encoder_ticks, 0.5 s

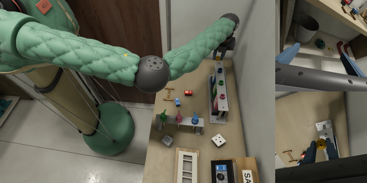R joints 71 14 -88 65 74 -80 -29, 903 35 980, -1 0 -100, 99 -15 -1, 26. L joints -39 -4 1 112 63 -30 123, 397 130 756, 79 -43 -44, -31 -89 33, 110. Torso joints 920. Base. Camera 640 -683 1693, -19 57 -80, 98 8 -17
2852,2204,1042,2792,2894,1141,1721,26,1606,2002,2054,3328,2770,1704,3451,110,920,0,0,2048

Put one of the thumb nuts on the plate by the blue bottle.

2858,2190,1047,2762,2896,1142,1680,16,1606,2002,2054,3328,2771,1704,3450,110,920,0,0,2048
